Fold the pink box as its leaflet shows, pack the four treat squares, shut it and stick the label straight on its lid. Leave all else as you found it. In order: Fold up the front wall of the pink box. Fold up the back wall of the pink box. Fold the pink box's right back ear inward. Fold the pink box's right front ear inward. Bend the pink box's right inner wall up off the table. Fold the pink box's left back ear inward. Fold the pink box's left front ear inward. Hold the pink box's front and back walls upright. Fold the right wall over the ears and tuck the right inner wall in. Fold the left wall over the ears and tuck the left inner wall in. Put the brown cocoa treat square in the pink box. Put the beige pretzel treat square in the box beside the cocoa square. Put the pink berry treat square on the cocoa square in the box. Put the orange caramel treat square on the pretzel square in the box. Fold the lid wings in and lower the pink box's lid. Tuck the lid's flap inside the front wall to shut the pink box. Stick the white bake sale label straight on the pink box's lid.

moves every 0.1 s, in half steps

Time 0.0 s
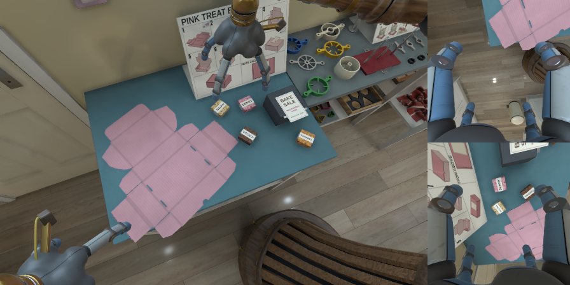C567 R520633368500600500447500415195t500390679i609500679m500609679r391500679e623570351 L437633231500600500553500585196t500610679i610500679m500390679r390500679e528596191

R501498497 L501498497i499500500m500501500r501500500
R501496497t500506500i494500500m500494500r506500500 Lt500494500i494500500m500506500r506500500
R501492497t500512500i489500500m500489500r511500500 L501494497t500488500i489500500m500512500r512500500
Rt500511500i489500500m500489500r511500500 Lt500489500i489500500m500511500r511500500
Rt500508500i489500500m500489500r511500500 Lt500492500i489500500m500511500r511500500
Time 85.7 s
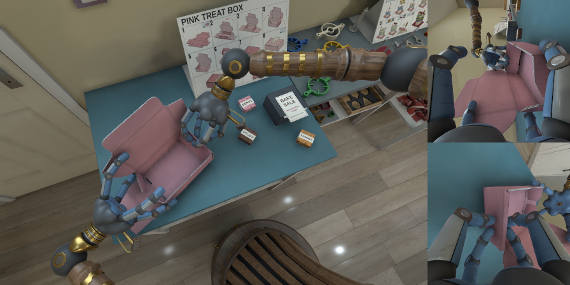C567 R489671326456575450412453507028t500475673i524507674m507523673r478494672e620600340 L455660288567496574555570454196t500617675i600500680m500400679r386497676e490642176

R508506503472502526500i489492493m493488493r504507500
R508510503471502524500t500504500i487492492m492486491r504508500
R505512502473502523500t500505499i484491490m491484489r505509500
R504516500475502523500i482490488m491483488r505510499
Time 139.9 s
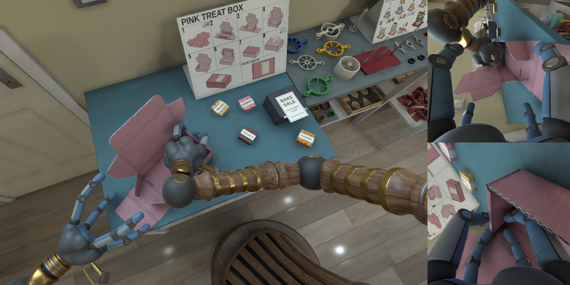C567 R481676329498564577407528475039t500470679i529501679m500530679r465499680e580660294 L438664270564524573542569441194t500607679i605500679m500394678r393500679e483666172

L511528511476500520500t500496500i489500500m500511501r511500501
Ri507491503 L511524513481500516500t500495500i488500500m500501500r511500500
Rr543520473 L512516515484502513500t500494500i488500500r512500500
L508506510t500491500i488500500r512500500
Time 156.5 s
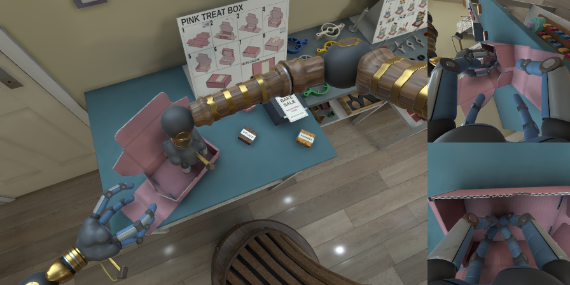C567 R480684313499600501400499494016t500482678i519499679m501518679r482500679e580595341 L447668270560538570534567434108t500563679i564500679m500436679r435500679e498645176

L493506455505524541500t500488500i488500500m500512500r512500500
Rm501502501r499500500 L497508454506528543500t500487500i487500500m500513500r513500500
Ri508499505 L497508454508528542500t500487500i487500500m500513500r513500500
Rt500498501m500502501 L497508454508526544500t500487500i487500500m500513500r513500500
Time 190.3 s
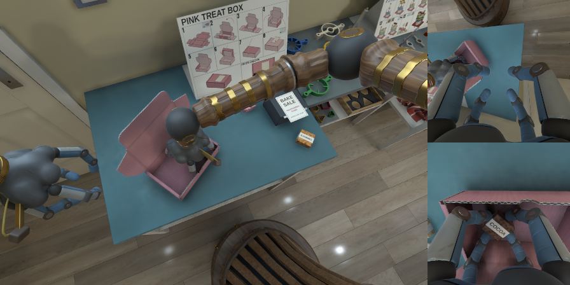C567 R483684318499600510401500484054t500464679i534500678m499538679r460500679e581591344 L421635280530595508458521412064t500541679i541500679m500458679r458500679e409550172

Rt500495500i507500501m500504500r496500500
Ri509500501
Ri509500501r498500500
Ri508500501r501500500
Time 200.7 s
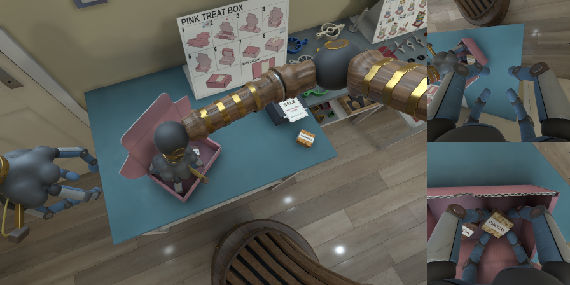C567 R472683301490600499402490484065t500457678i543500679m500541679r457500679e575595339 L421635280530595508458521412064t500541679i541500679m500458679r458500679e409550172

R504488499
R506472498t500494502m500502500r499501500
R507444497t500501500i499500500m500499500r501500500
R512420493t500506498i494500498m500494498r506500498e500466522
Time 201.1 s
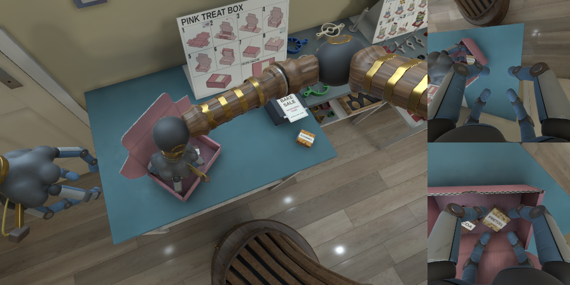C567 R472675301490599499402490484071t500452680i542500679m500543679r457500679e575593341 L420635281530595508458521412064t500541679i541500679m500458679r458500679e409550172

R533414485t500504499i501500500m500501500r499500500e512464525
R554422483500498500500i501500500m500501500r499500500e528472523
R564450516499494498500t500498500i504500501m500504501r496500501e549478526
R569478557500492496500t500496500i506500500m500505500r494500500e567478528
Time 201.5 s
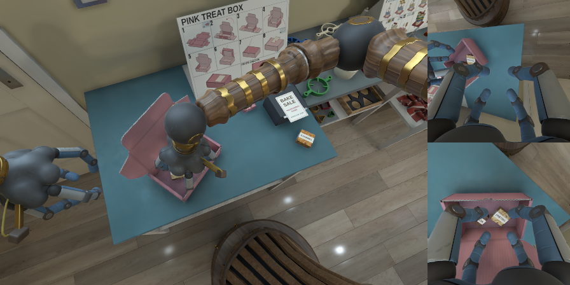C567 R483661302490600499402490481069t500454679i543500679m500543678r457500679e582587347 L421635280530595508458521412064t500541679i541500679m500458679r458500679e409550172

R570494582500492496500t500496500i507500500m500507500r493500500e577478526
R570500587500490496500m500506500e578476523
R567500585500490496500e574476520
R567498584500490496500e570474516
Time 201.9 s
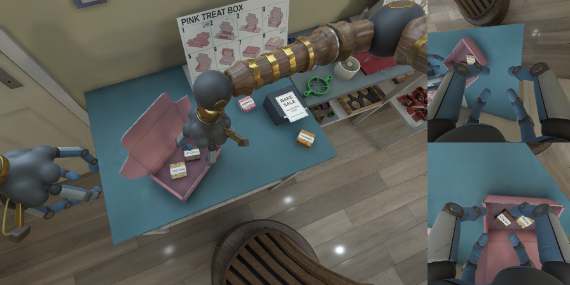C567 R498661320493600499404493474079t500451679i549500679m500550678r451500678e600582352 L421635281530595508458521412064t500541679i541500679m500458679r458500679e409550172

R567500584500490496500e567474513
R566500586500492496500e562472510
R566500586503492497500e559474507
R567498584503490497500e560474505
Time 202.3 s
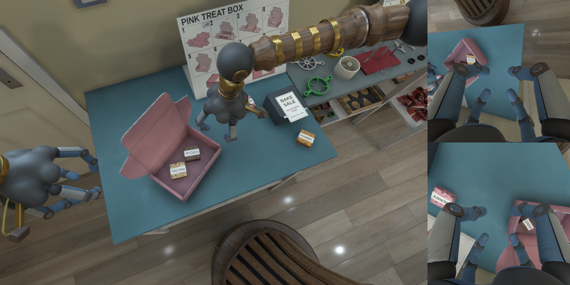C567 R513661339495600499406495467079t500451679i549500679m500550679r451500678e617576354 L421635281530595508458521412064t500541679i541500679m500458679r458500679e409550172

R566500582501490497500e555474502
R565498584500490496500
R565498584502490495500
R564498582503492497500
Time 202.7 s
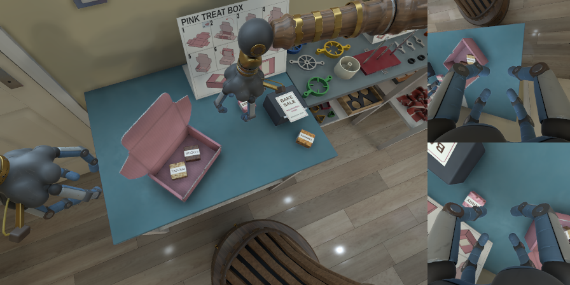C567 R527661358498600500408498460079t500451679i549500679m500550679r451500678e629570354 L421635281530595508458521412064t500541679i541500679m500458679r458500679e409550172

R560500578501492497500
R555500569501492497500e530478499
R540498549501494497500
R524498529
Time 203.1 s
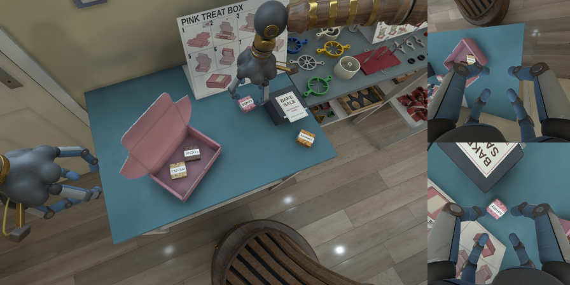C567 R537662371499600500411499455079t500451679i549500679m500550679r451500678e638566353 L421635281530595508458521412064t500541679i541500679m500458679r458500679e409550172

R511498511
R503498501502500499500
hold
hold
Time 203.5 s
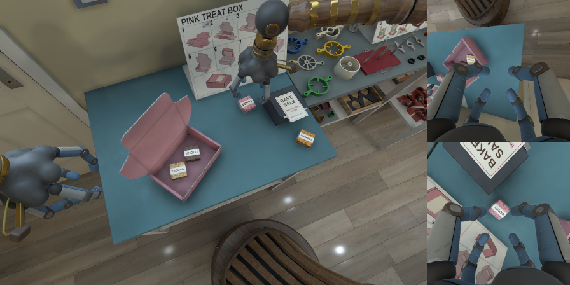C567 R538662372500600500411500455079t500451679i549500679m500550679r451500678e638566353 L421635281530595508458521412064t500541679i541500679m500458679r458500679e409550172

R501498497
hold
hold
R499498496
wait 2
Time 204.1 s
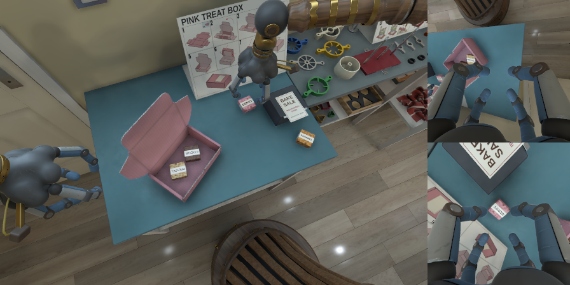C567 R538662372500600500411500455079t500451679i549500679m500550679r451500678e638566353 L421635281530595508458521412064t500541679i541500679m500458679r458500679e409550172

hold
R501510497500498500500t500501500i498500500m500498500r501500500
R501526497500496500500t500504499i494500499m500494499r506500499
R502552499500494500500t500501500i499500500m500499500r501500500
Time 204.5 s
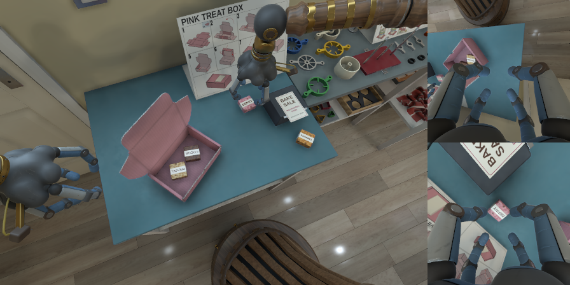C567 R538666372500600500412500453074t500453678i546500678m500547678r454500678e638567353 L421635281530595508458521412064t500541679i541500679m500458679r458500679e409550172

R502572499500492500500
R502576499r498500501e478536493
R501566497503498501500
R499546498
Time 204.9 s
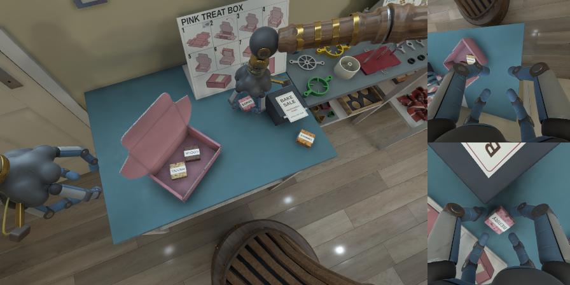C567 R538682372500600500413500450076t500452679i548500678m500548678r452500679e635575351 L421635281530595508458521412064t500541679i541500679m500458679r458500679e409550172

R501530497
R502512499
R501502497500500500500
hold
Rt500502500i498500500m500498500r503500500
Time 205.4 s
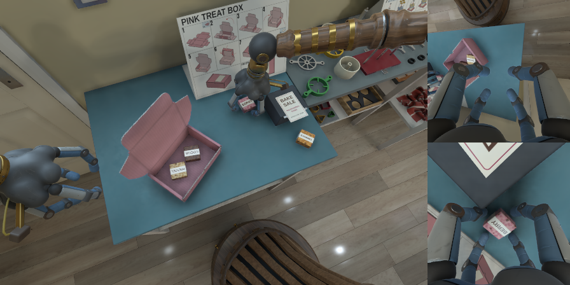C567 R538685372500600500413500450076t500452679i548500678m500548678r452500679e634577350 L421635281530595508458521412064t500541679i541500679m500458679r458500679e409550172

Rt500504500i496500500m500496500r505500500
Rt500504500r505500500
Rt500504500i496500500m500496500r505500500
Rt500504500i496500500m500496500r505500500
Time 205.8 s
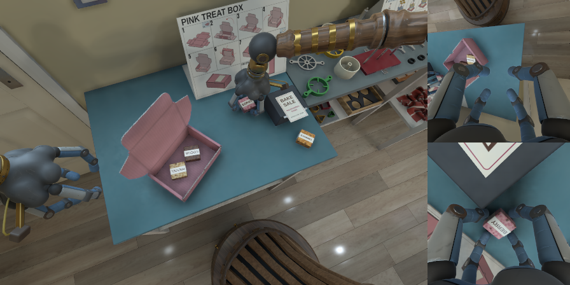C567 R538684372500600500413500450066t500457679i543500678m500544678r458500679e634577350 L421635281530595508458521412064t500541679i541500679m500458679r458500679e409550172

Rt500504500i496500500m500496500r505500500
Rt500504501i496500501m500496501r505500500
Rt500504501i496500501m500496501r505500500
Rt500505500i495500500m500495500r505500500
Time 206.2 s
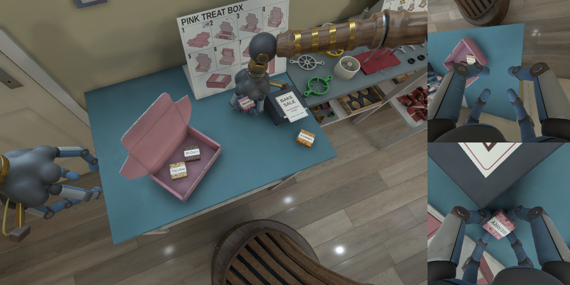C567 R538684372500600500413500450057t500463679i539500679m500539679r464500679e634577350 L421635281530595508458521412064t500541679i541500679m500458679r458500679e409550172

Rt500506500i494500500m500494500r506500500
Rt500506500i499500500m500494500r502500500
Rt500502499i497500499m500498499r503500499
R501500497t500505497i492500497m500493497r508500497
Rt500508496i487500495m500489495r512500495
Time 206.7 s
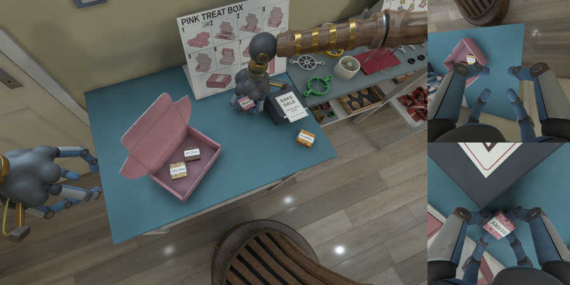C567 R538685372500600500413500450051t500465679i537500679m500536679r465500679e634577350 L421635281530595508458521412064t500541679i541500679m500458679r458500679e409550172

Rt500509496i486500494m500488495r513500494
Rm500488495
Ri488500495
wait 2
R499486498
R501470497
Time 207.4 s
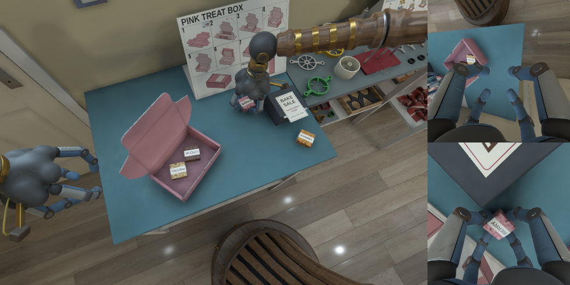C567 R538683372500600500413500450050t500466679i536500679m500536679r467500679e634577350 L421635281530595508458521412064t500541679i541500679m500458679r458500679e409550172

R501444497
R499420496e503460514
R489410483500502500500e498456516
R474416465500506500500e489464515
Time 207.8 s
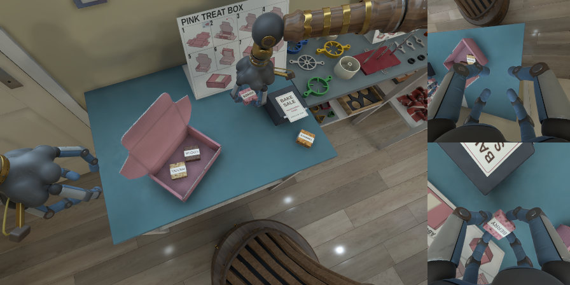C567 R536666370499600501413500452050t500466679i536500679m500536679r467500679e637569352 L421635281530595508458521412064t500541679i541500679m500458679r458500679e409550172

R457444444501510502500e468488512
R441474426501512502500e452508510
R435494416501514502500e440524506
R435498416501514502500e437528503
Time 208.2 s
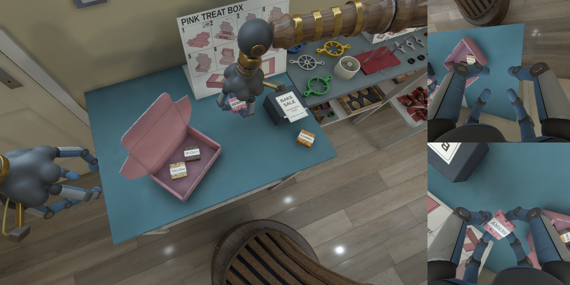C567 R523661354498600502408499460050t500466679i536500679m500536679r467500679e629569354 L421635281530595508458521412064t500541679i541500679m500458679r458500679e409550172

R434500414499512503500e434528502
R435500416500512504500e429528500
R435498416501514504500e428528498
R435498416501514504500e422530494
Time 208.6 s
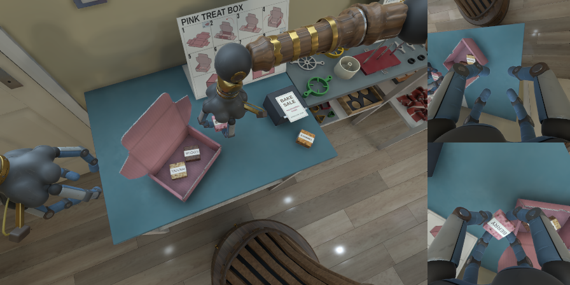C567 R509661336496600503405497470050t500466679i536500679m500536679r467500679e615575354 L421635281530595508458521412064t500541679i541500679m500458679r458500679e409550172

R437500415501514504500e421530490
R438500419501514504500e422528487
R442500424499512503500r511499495e423526485
R448500432499510503500e430522484
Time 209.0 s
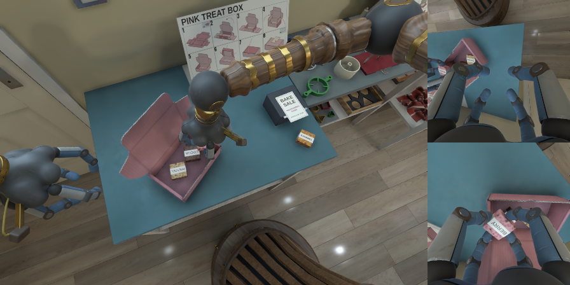C567 R495661319495600504402496480050t500466679i536500679m500535679r467500679e598581352 L421635281530595508458521412064t500541679i541500679m500458679r458500679e409550172

R463500450501508504500
R480498469
R492498486499502503500
hold
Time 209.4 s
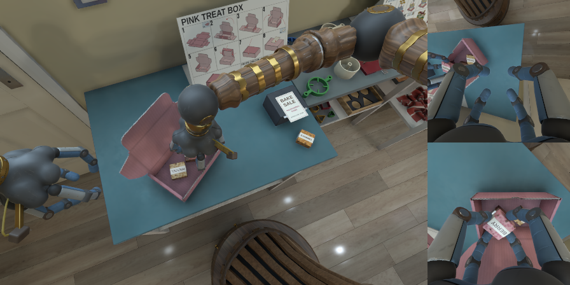C567 R490661314494600504402495483050t500466679i536500679m500535679r466500678e591583350 L421635280530595508458521412064t500541679i541500679m500458679r458500679e409550172

R502498499
R502498499500500500500
R500500500
R497508503
